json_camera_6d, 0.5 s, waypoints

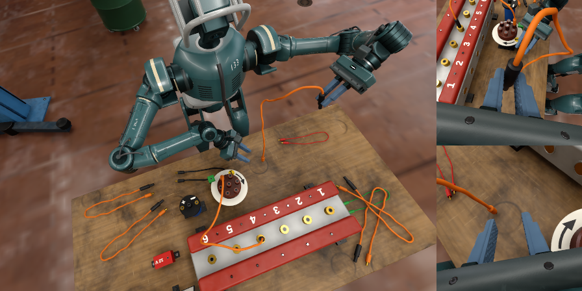R 117 40 835, 74 43 51, -19 87 -46, 35. L 317 -138 617, -60 65 47, -36 -74 57, 15. Base. Camera 1711, -7 -43 -90
{"right": {"position": [0.117, 0.040, 0.835], "rotation": [0.645, -0.246, -0.724, -0.187, 0.867, -0.462], "gripper": 0.035}, "left": {"position": [0.317, -0.138, 0.617], "rotation": [-0.714, -0.174, -0.678, -0.357, -0.742, 0.567], "gripper": 0.015}, "base": [0.000, 0.000, 0.000]}

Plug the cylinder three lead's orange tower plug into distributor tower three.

{"right": {"position": [0.117, 0.040, 0.835], "rotation": [0.645, -0.246, -0.724, -0.187, 0.867, -0.462], "gripper": 0.035}, "left": {"position": [0.276, -0.165, 0.576], "rotation": [-0.512, -0.079, -0.855, -0.554, -0.730, 0.399], "gripper": 0.000}, "base": [0.000, 0.000, 0.000]}
